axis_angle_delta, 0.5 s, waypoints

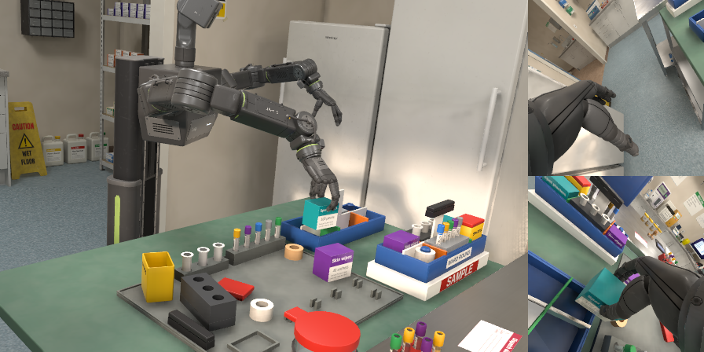R 594 -296 128, 0 0 -100, 85 -53 0, 48, tips 13 9 104, 20 70 106, 5 70 105, -8 35 47, -18 35 43. L 456 359 229, 0 0 -100, -100 0 0, 81, tips 13 10 103, 18 -89 104, 3 -90 105, -11 -90 102, -24 -88 86. Base. Camera 815 -1620 552, -27 93 -27, 95 30 9

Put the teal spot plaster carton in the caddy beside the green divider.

right position: -0.1 2.9 -0.4; rotation: 0.00 0.00 1.00 5.1; gripper: 3.3; thumb: 0.1 1.0 -0.1; index: 0.0 -0.3 0.0; middle: 0.0 -0.5 -0.1; ring: 0.0 -0.1 0.1; little: 0.0 0.0 0.0
left position: 0.0 0.0 0.0
base: 0.0 0.0 0.0
